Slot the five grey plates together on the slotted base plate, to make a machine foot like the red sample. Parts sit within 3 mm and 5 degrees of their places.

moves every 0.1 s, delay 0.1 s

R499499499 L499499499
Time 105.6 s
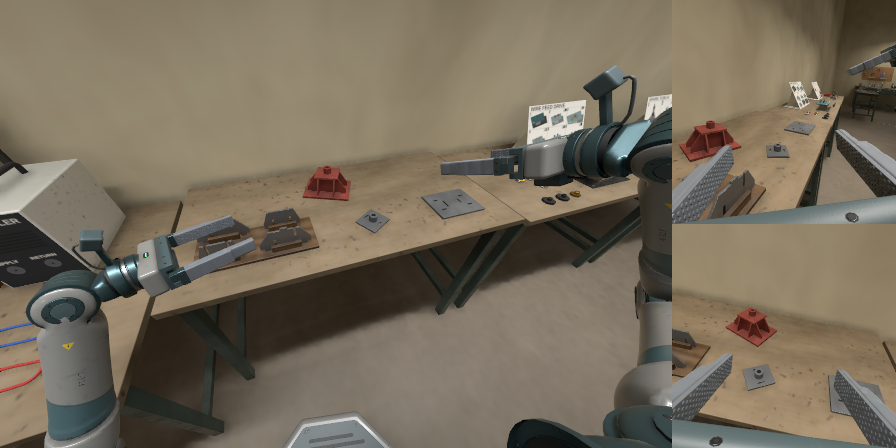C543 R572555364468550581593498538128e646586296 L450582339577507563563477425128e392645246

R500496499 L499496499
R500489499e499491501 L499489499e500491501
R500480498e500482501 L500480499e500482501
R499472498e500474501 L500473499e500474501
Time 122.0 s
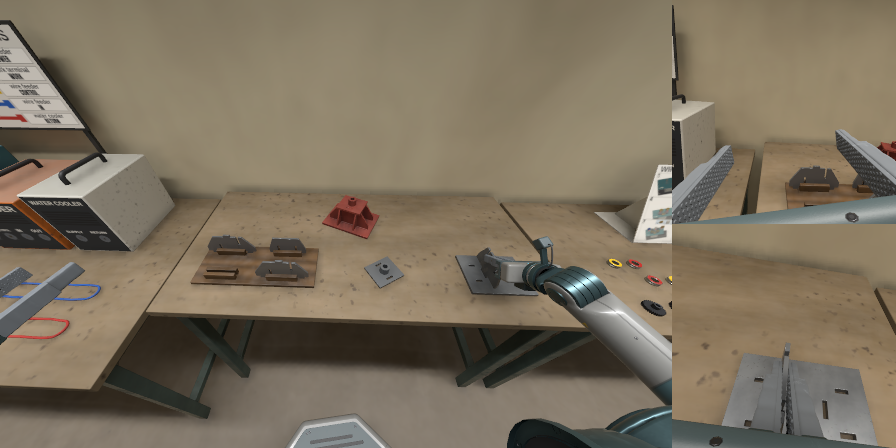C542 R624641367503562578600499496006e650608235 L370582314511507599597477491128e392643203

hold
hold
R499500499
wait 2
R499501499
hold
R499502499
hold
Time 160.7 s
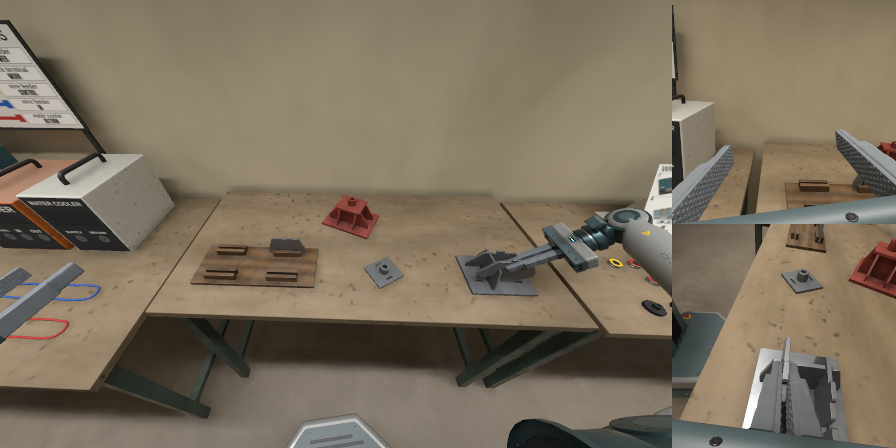C543 R627635353424565502503500600006e656588270 L370582314511507599597477491128e392643202

R499500499
R499502499
R499504499
R499503499
R499503499
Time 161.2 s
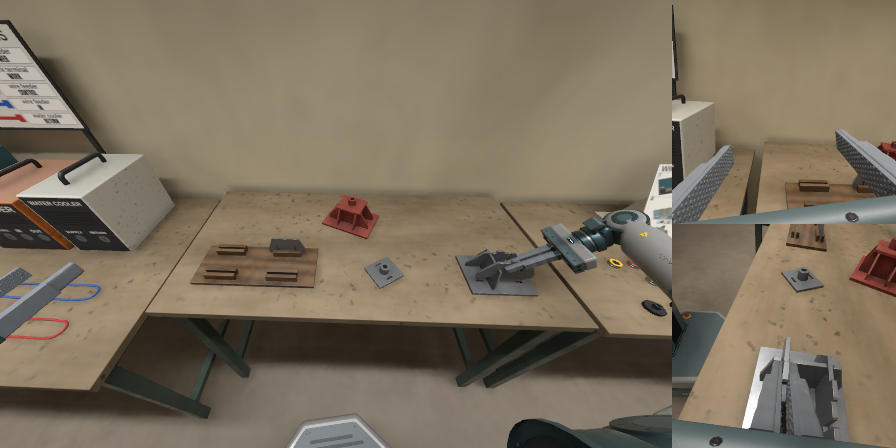C543 R627636353424565502503500600006e656588270 L370582314511507599597477491128e392643202

R500503499
R500504499
R500504499
R499504499
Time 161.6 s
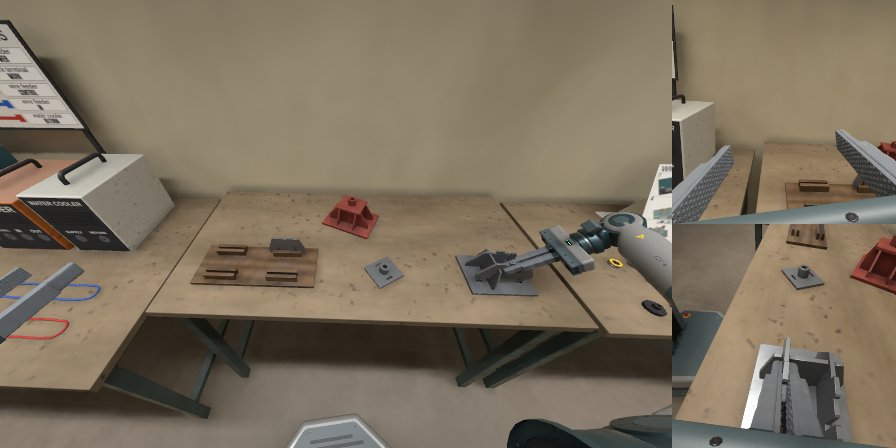C543 R627638354424565502503500600006e656589270 L370582314511507599597477491128e392643202

R499503498
R499503498
R500503498
hold
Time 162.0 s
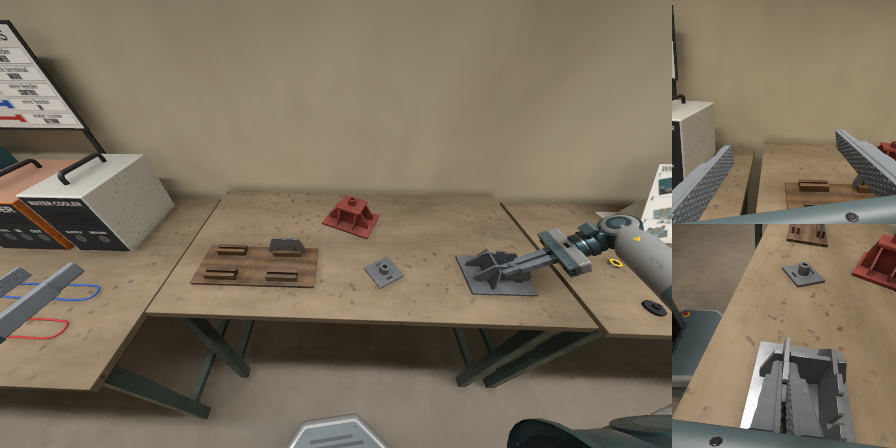C543 R627641353424565502503500600006e655590270 L370582314511507599597477491128e392643202

hold
R499498499
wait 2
R499500499
R499503499
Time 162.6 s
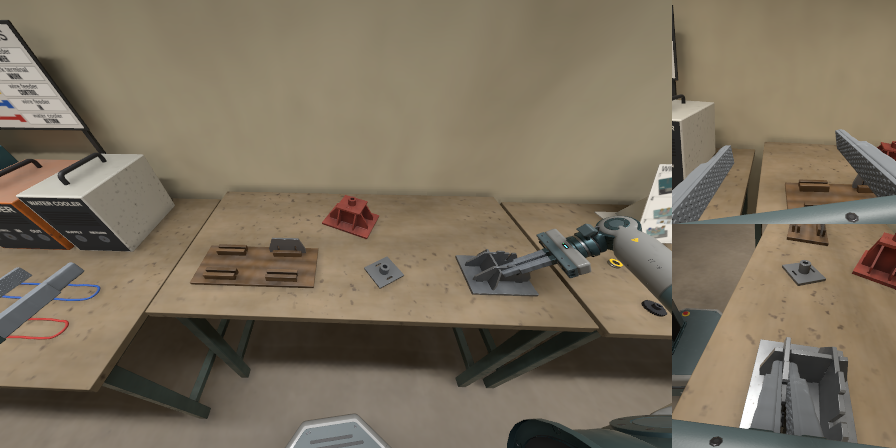C543 R627641353424565502503500600006e655591270 L370582314511507599597477491128e392643202

hold
hold
hold
hold
R499499499501500500516
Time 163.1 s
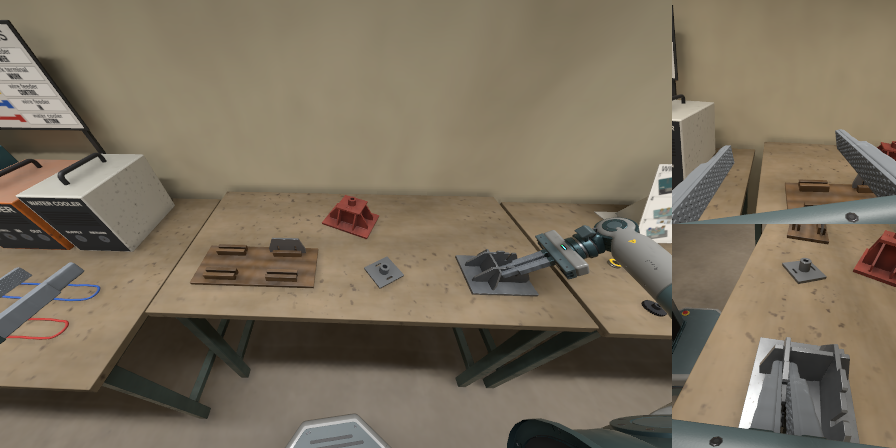C543 R627643354424565502503500600006e655591271 L370582314511507599597478491128e392643202

hold
R499499498
hold
hold
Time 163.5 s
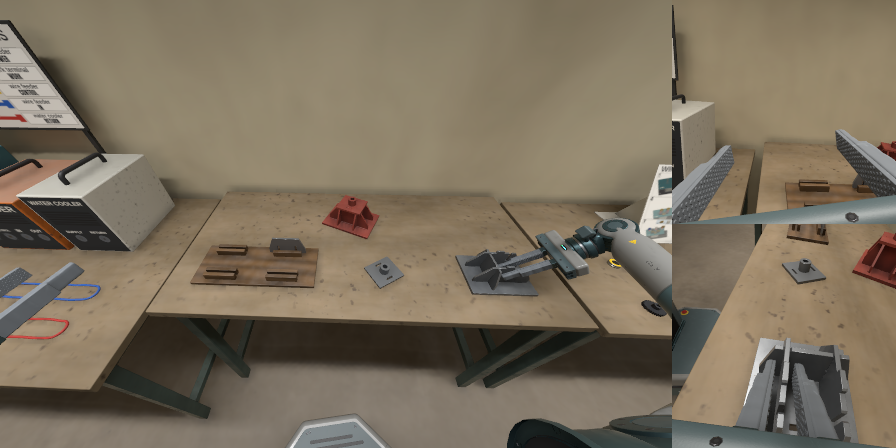C542 R627643354424565503503499600022e655591271 L370582314511507599597477491128e392643202

hold
hold
hold
R500499499
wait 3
R499488499
R499475499e504492498
R498456499e508483497
